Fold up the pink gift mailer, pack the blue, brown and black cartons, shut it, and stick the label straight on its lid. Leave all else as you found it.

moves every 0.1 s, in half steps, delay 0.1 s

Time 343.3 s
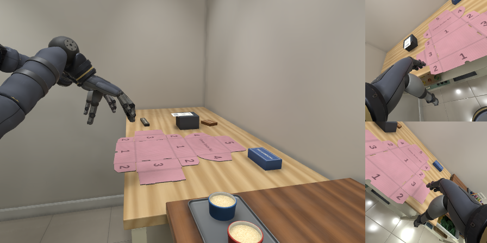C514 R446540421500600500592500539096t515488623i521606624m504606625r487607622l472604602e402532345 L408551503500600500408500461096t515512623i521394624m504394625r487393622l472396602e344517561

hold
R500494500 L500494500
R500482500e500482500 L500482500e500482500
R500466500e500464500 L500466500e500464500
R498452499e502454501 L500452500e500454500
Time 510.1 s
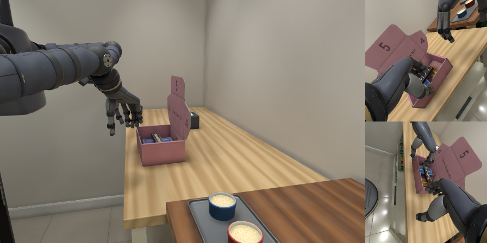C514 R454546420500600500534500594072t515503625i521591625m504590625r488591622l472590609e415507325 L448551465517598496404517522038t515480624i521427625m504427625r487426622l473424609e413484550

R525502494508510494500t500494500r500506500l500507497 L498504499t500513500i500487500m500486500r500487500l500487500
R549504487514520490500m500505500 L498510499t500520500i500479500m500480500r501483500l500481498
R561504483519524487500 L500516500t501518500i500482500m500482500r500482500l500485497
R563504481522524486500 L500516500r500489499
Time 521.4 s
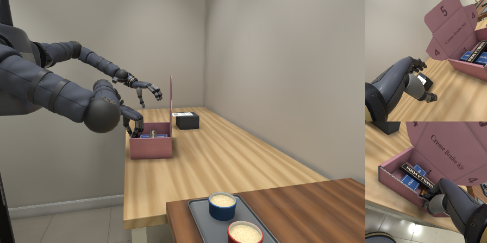C514 R451571478500600500599500515000t516538624i521550625m504549625r487548622l473548608e448531395 L458548550541590485415544530084t515503624i522404625m504403626r487403621l473403606e350481585

R520500473500490500500i497475487r502493497 L511506474500488500500
R519500475500488500500l499500500 L514508477500488500500
R517500476500490500500 L518508479501490498500
R515500480500492500500e503486467 L517508481501492498500
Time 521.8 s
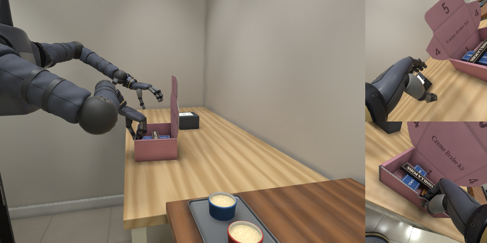C514 R455571472500600500597500523000t516538624i521550625m504549625r488548622l473548608e448529386 L461550545542590488413544523084t515503624i522404625m504403626r487403621l473403606e355482585

R512500483500494500500 L513506486500494500500
R510500489500496500500 L510504491500496500500
R504500495 L506502496
hold
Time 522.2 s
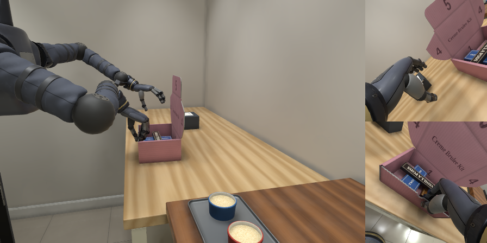C514 R457571469500600500596500527000t516538624i521550625m504549625r488548622l472548608e448527383 L464551543543590490412544520084t515503624i522404625m504403626r487403621l473403606e358483585

hold
hold
Le497508501
Le488518504
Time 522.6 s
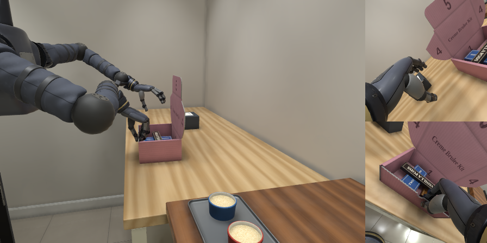C514 R457571469500600500596500527000t516538624i521550625m504549625r488548622l472548608e448527383 L464551542543590490412544520084t515503624i522404625m504403626r487403621l473403606e358484585

Le488526504
Le490528503
Rt504540477m501491495l501500500 Le486528504
Le486530504
